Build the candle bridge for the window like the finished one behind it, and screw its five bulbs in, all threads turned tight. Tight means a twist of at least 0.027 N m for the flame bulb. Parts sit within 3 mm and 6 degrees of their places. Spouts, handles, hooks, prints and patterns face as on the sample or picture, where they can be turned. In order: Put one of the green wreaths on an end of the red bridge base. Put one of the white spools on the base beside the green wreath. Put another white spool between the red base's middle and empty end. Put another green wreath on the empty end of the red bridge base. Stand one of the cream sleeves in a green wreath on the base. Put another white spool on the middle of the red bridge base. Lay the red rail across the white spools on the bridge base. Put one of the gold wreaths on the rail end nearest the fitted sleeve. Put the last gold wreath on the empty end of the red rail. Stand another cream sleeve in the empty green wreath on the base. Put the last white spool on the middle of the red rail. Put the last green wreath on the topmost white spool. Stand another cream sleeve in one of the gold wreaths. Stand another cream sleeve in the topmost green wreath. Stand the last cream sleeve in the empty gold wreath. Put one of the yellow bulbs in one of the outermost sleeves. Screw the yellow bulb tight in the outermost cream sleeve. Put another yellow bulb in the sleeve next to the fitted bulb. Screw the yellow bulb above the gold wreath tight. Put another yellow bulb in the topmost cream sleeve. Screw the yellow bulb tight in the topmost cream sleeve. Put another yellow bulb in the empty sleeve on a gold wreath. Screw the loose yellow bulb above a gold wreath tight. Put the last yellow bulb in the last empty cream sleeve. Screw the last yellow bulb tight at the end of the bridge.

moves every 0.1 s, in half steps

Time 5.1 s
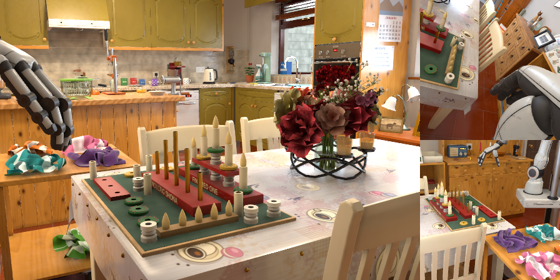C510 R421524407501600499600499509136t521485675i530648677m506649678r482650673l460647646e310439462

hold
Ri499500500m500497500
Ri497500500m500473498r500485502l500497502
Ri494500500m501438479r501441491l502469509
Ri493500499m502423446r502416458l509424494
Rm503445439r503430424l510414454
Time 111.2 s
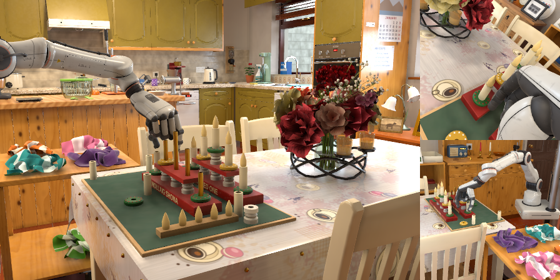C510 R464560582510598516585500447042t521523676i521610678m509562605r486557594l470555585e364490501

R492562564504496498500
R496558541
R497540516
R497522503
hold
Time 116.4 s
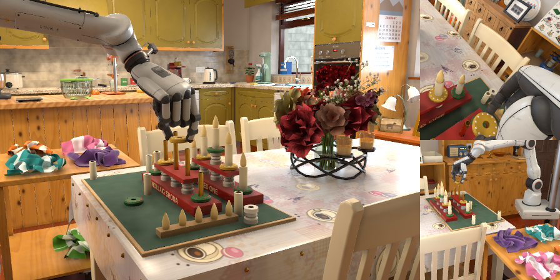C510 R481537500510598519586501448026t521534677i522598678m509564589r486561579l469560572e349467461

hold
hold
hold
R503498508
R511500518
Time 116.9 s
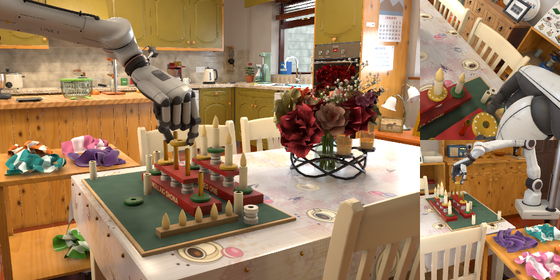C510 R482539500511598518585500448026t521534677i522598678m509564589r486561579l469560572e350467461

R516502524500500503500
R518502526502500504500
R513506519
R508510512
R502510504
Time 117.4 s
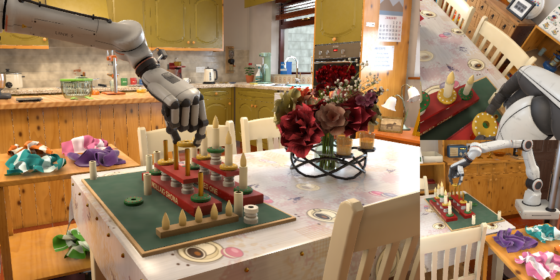C510 R486541506508598518585503448026t521534677i522598678m509564589r486561579l469560572e356470465

R499508502
R498508499
R498512499
R497520497
R497528497
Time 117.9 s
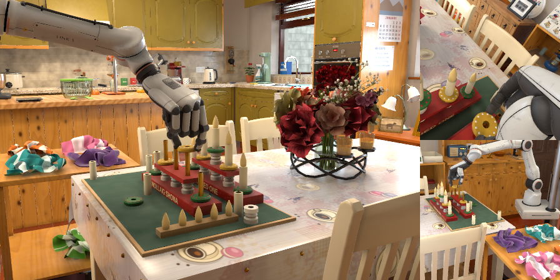C510 R486545507508598519585503448026t521534677i522598678m509564589r486561579l469560572e357470465

R498540496
R497550497
R498552499
R498546499
R497532497
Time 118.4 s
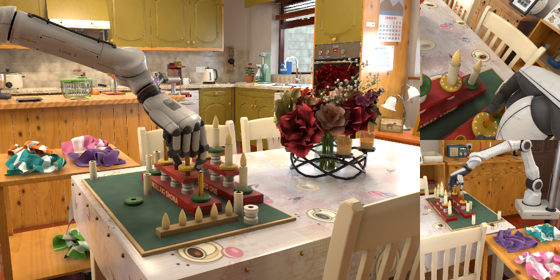C510 R486559507508598519585503448026t521534677i522598678m509564589r486561579l469560572e359471466

R497518497
hold
R498500499
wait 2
Rt501509498i501492498
Rt500503500i500497500
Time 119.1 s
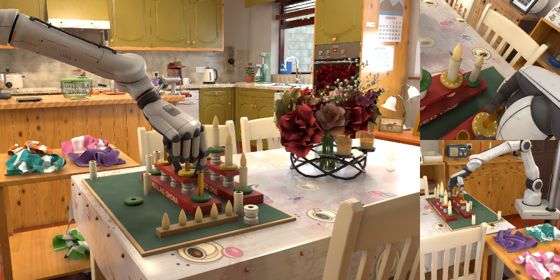C510 R486561507509598518585502448026t521533677i522598678m509564589r486561579l469560572e359471466

Rt500499500i500501500
Rt500499500
Rt500499500i500503500
Rt500498500i500503500
Rt500495500i500507500m500499502r500499502l500499502
Rt500493499i500510500m500499508l500500504
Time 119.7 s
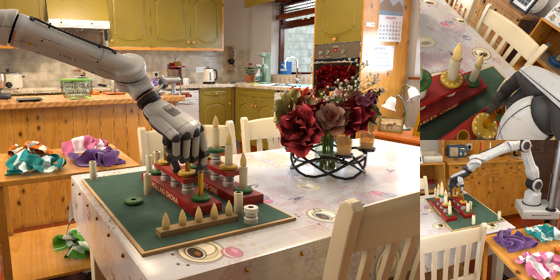C510 R486561507509598518585502448033t521528677i522603678m509563591r486560580l468559573e359471466

Rt501495500i500510500m500497511r500497508l500498505
Ri500507500m500498510r500498505l501497508
Ri500501500m500500508r500496506l501498505
Rt500501500i500498500r500497505
R498494499i500497500m500501503l501500502
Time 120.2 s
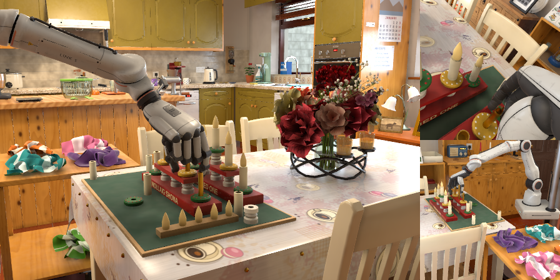C510 R486561506509598519585502448040t522525677i522609678m509562604r486555590l469557581e359471466

R498484499r500500503l501500502
R497472497r500501502
R497450497r500501502l500499502
R501430498r500501502
R504422495499498502500
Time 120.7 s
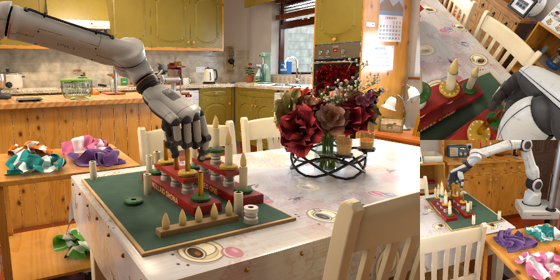C510 R486549506509598519585502448039t521525677i522608678m509562605r486556593l469556584e357470465

R509428492497496503500l501500501
R521448481496492502500
R537468469493490502500
R555492454490488502500
R567512446490486502500
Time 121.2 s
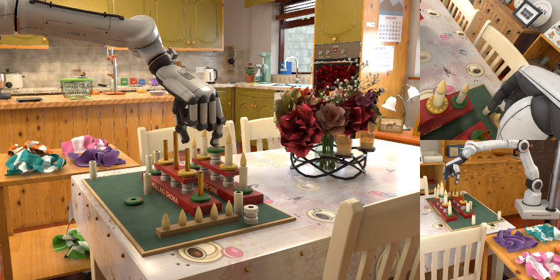C510 R496540498504599512590501456039t521525677i522608678m509562605r486557594l470556585e363473465

R569528441490486502500
R568538442492486501500
R565548445492486501500
R560554448490488499500
R550556456491490498500
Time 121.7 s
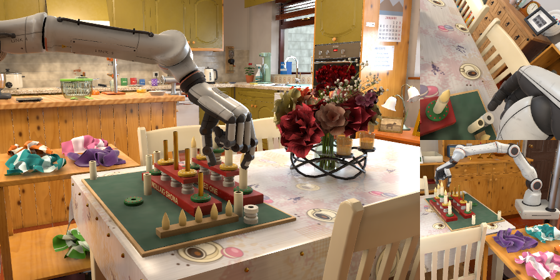C510 R512551484500600504594501467039t521525677i522608678m509562605r486557594l470556585e379482463

R539554467493492499500
R522540480496494499500
R511528491497496497500
R500512497
hold
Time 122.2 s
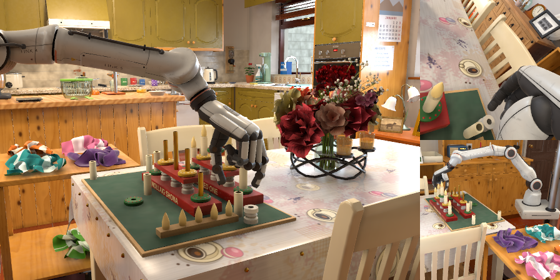C510 R518561479500600500596500472039t521525677i522608678m509562605r486557594l470556585e384487463

hold
R498498499500500500500
hold
hold
R500510500t500503500i500498500
R500520503t500506500i500492500
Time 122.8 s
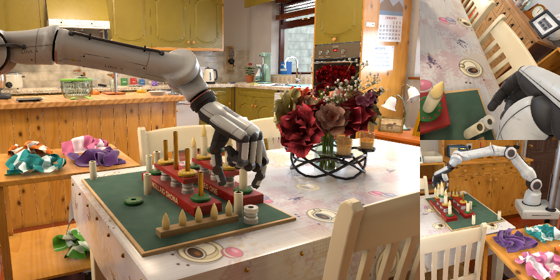C510 R519563480500600500596500472037t522527677i522607678m509562605r486557594l470556585e385487463

R499532502i500490500
R498532499t500505500i500496500
R498528499t500504500i500496500
R498516499l500500499
Rt500501500i500499500l500499500
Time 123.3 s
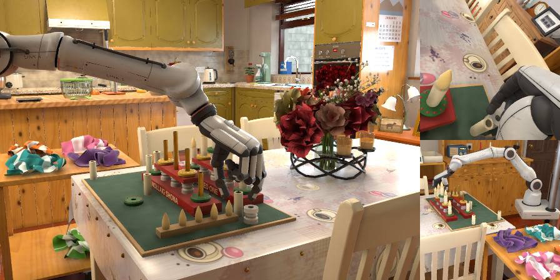C510 R519570480500600500596500472025t521534677i522599678m509562605r486557594l470556584e386488463

R498500499t500503500i500498500l500500499
Rt500507499i500494499m500500497r500501497l500500498
Rt500502500i500498500m500500501r500501500l501500500
Rt500502500i499499500m500500501r500500501l500500501
Rt500505500i500495500
Rt500511500i500489500
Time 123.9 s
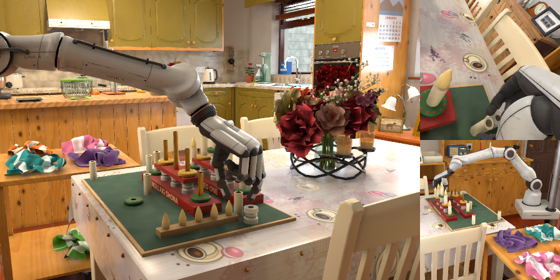C510 R519570480500600500596500472019t522539677i522596678m509562605r486557594l470555585e386488463

Rt500511500i501489500
Rt500501500i500499500
Rt500506498i500495498m500500498r500501498l501500498
Rt501511496i501489496m500499495r500500496l501501496
Rt501515496i502486496r500500496
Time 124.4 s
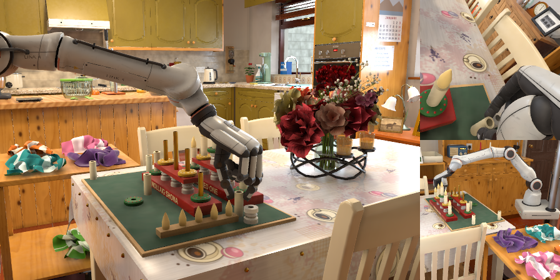C510 R519570480500600500596500472006t521547676i522587677m509562604r486557593l470556584e386488463

R498496499m500500495r499500496l501501496
R497486500m500500495r499500496l501501497
R494470500500502500500r500500496l501501497
R482446503500506500500m500500496r500501496l500501497
R465428507500510500500m500500496r500501496l500501497
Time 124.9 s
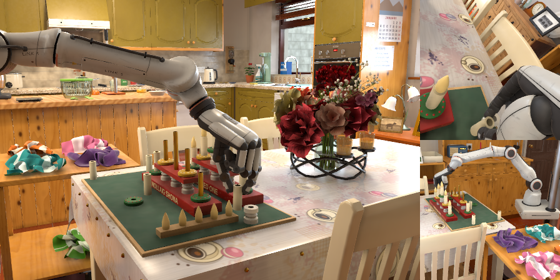C510 R517564480500600500595500470004t521548676i522586677m509562596r486557586l470558577e384486463

R450418513500514500500
R439420516499516502500m500500496r500501496l500501497
R432424518499516502500
R429434518499518502500m500501497r500501497l500501497
R436452516500516503500m500502498r499502498
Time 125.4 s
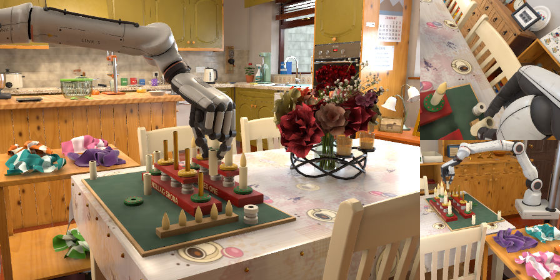C510 R503545484502600500591499458004t521548676i522586677m510562591r486559581l469559573e370476464

R447474513500514503500
R466498506497510503500
R482510503497506503500
R493510499500504503500
R497504497
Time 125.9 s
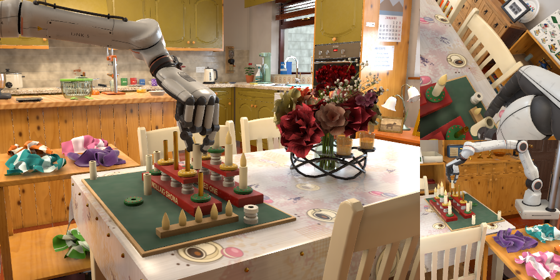C510 R493542487501600500585499448005t521548676i522586677m510564589r486560579l469560572e365474465

hold
hold
R502500510497500500500
R506502518
R507506519496500499500
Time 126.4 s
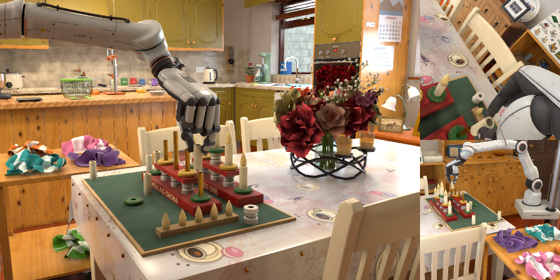C510 R494543489500600499585499448005t521548676i522586677m510564589r486560579l469560572e367475466

R507508511
R502512507
R500510500
R497510497
R497514497
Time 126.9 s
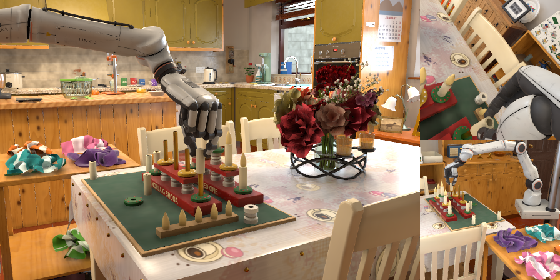C510 R495546491501600497585498448005t521548676i522586677m510564589r486560579l469560572e368476468

R498526499t503513496r500501500
R498540499
R498550499
R497552497
R497540497
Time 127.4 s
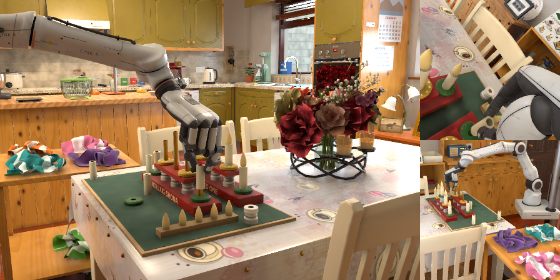C510 R495556491500600497585498448005t522549676i522586677m510564589r486561579l469560572e369477468

R497524497
R498508499
R498500499
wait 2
Rt501509497i501490497
Rt500503499i500497499
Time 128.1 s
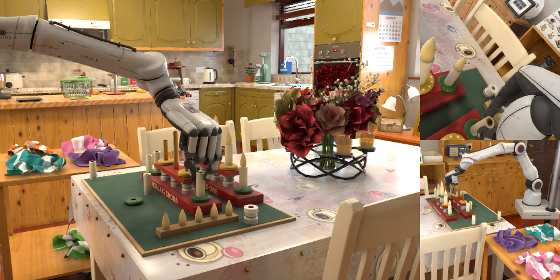C510 R495561491501600498585498448005t522548676i522586677m510564589r486561579l469560572e370477468

Rt500499500i500501500
Rt500499500
Rt500498500i500502500
Rt500498500i500502500
Rt501493500i500506500m500499502r500499502l500499502
Rt500488500i499512500m500501505r500496505
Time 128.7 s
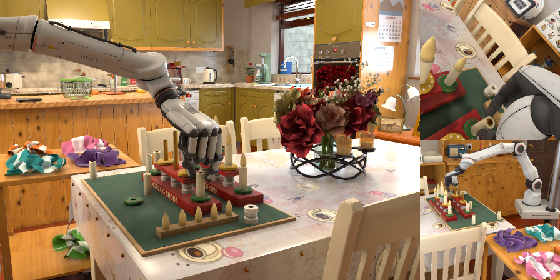C510 R495561491501600498585498448011t522544676i522590678m510564590r486560580l469559572e370477468

Rt500489500i499510500m500499506r500497508l501497507
Rt499493501m499498511r500499506l501498504
Rm499498510r500500504l501498507
Rr500500503l501499506
R498496499m500500503r500500503l501499506
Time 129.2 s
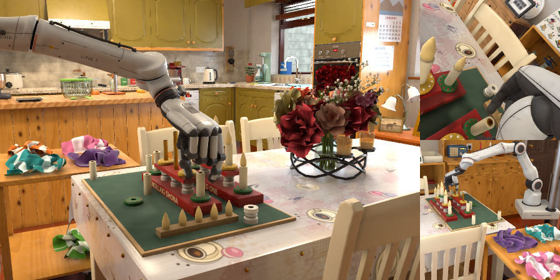C510 R495561491501600498585498448027t521533677i521601678m509561603r486557589l469556581e370477468

R498486499m500501502r500500503l501500503
R500472497r500500503
R506462492503504497500r500500503
R516460485507510495500m500500501
R536464467509518492500
